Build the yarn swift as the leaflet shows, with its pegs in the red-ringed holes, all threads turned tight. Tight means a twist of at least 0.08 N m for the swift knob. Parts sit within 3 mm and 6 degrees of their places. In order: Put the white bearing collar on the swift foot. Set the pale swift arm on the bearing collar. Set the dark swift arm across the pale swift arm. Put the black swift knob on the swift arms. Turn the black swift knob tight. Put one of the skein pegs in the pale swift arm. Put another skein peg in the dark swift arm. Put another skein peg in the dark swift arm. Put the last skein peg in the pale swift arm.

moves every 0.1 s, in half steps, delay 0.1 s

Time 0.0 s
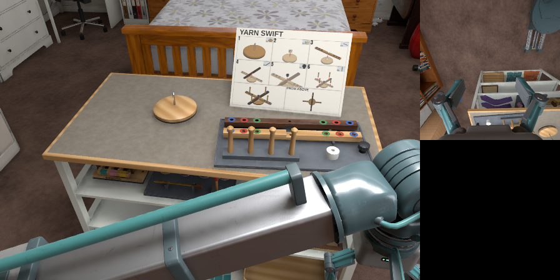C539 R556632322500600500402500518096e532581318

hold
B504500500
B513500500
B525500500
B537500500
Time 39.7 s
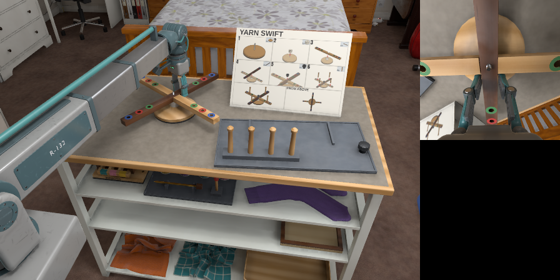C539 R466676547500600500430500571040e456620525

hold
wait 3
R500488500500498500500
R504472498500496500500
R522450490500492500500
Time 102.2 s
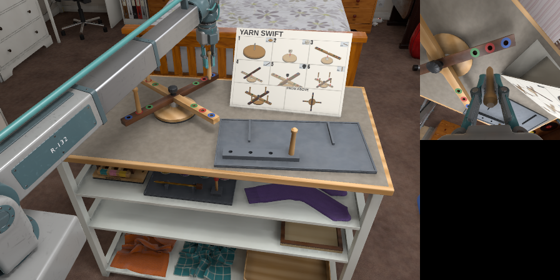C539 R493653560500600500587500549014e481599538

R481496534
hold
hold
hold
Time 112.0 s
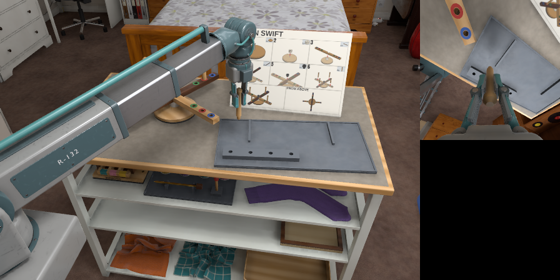C539 R516654493500600500587500549014e498601476

R379488575
R387488569
R410490554
R436494540
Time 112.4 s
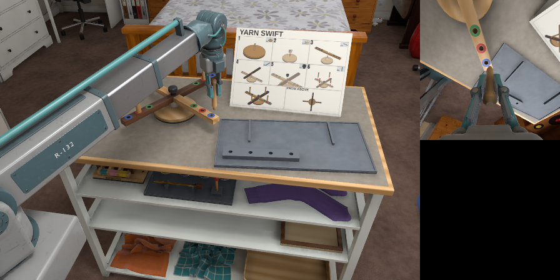C539 R496652506500600500587500549014e481599486

R463496524
hold
hold
hold
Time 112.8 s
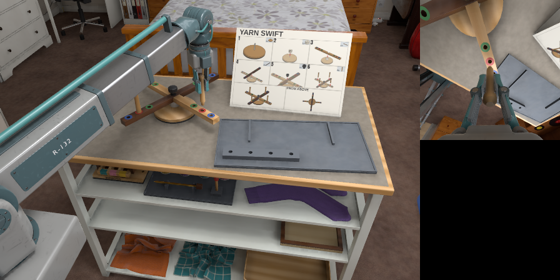C539 R488652511500600500587500549014e474598490

hold
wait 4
R497510503
R498522506
R498534509
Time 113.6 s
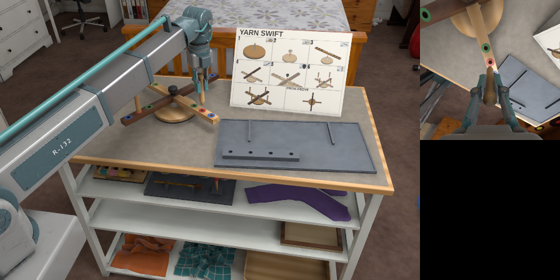C539 R488652511500600500587500549014e474598490

R499540507
R500542506502500501500
R502540501505500504500
R503536497506500505500
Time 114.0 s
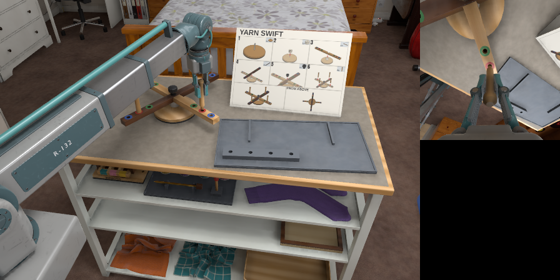C539 R488658512500600500587500549014e474603492

R504534495508500507500
R503532497
R501528498
R500522500
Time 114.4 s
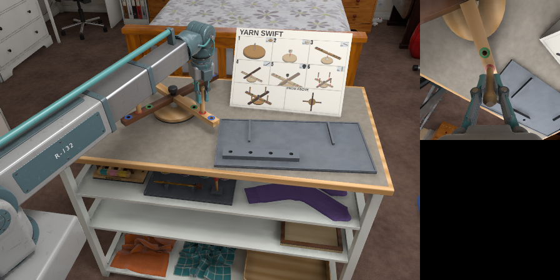C539 R488663512497600503587501549014e476608489

R500514500
hold
hold
R499496502497500497500
R497488503494500495500
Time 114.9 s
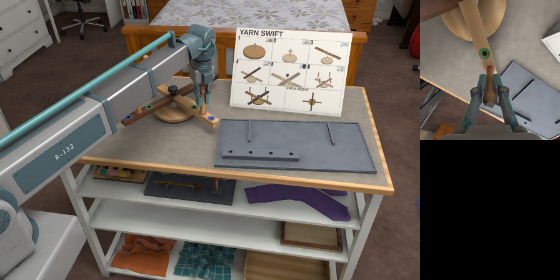C539 R488665512496600504587501549014e476610489

R496484505492500493500
R497484503494500495527
R499488502495500496500
hold
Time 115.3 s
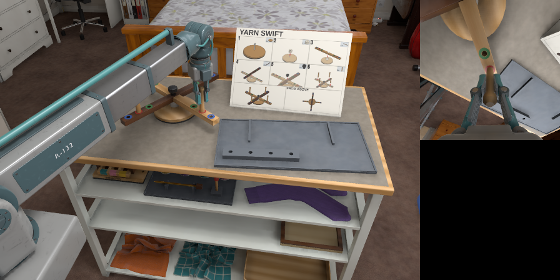C539 R488663512499600501587501549014e474608491

R500498500
hold
hold
hold
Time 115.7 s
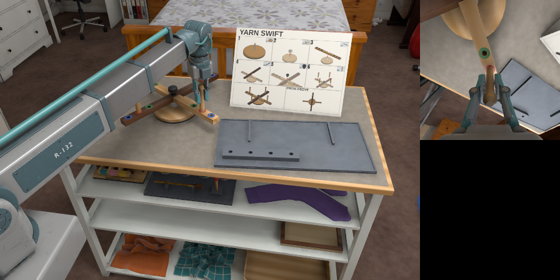C539 R488662512500600500587500549023e474607492

hold
R500498500
R500488500
R500472500
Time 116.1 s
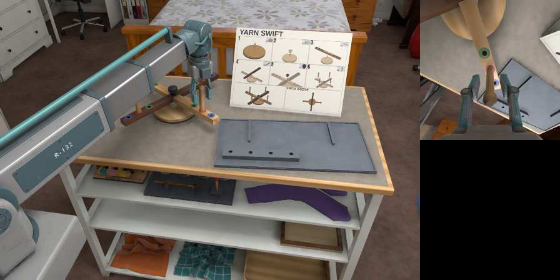C539 R488662512500600500587500549042e474607492

R500444500
R500416500
R497390495
R489378485
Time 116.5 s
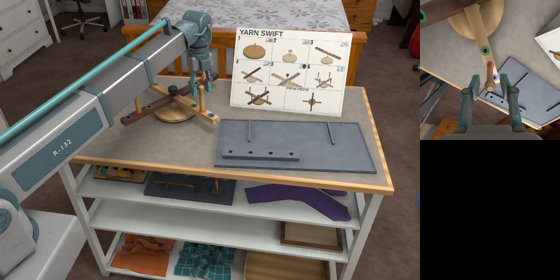C539 R488653512500600500587500549042e474601492

R478392465
R464416447
R464452444
R468478454
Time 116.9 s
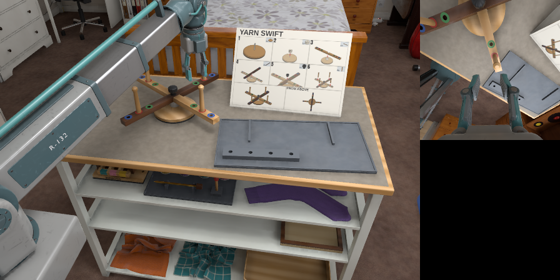C539 R484636507500600500587500549042e471586488

R481494470
hold
R497500495
hold
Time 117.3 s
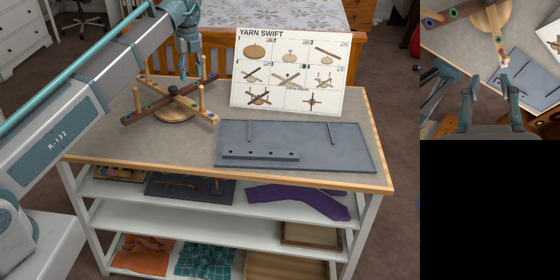C539 R481635502500600500587500549042e467584482

hold
hold
hold
hold
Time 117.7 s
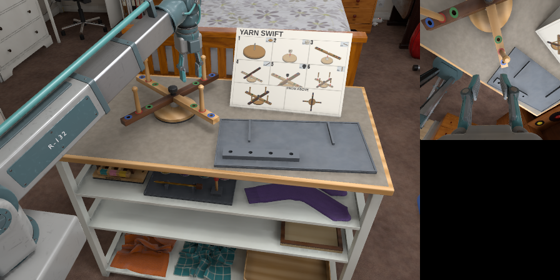C539 R481635502500600500587500549042e467584482

hold
hold
hold
hold
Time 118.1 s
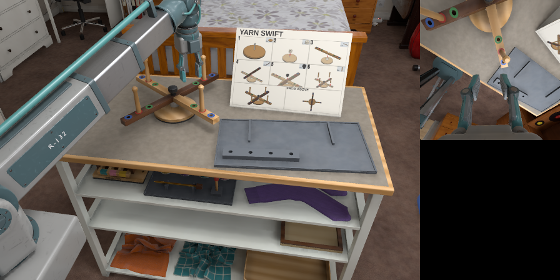C539 R481635502500600500587500549042e467584482

done
